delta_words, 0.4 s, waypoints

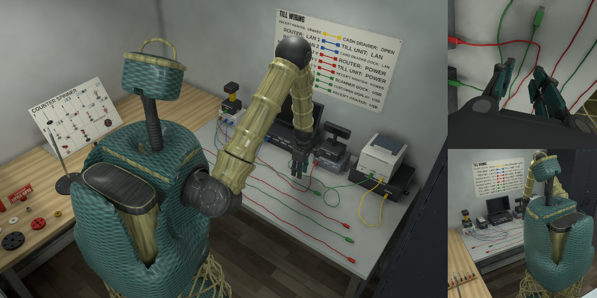R 322 1228 1262, 2 100 -1, -62 0 -79, 38. Base. Camera 1314, -2 65 76, 100 3 0

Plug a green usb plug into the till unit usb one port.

R right 62 down 27 near 55 tipnear 1 tipright 1 B500500500
